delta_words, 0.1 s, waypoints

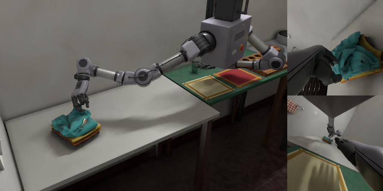R 412 841 1621, -47 80 -38, -76 -58 -29, 29, tips 55 104 74, 30 143 97, 5 154 102, -20 144 98, -44 122 85. L -322 768 1146, 30 93 -22, 47 5 88, 35, tips 15 -22 124, 23 -71 126, 5 -72 125, -11 -40 66, -27 -38 59. Base. Camera 1703, -1 52 85, 100 2 0

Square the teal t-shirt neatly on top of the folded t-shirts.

R down 1 cw 1 close 1i500500500m500500500r500500501l500500500 L near 2 tipaway 1 ccw 1 tipleft 1 close 2t500499500i500500500m500500500r500500500l500500499 B500500500
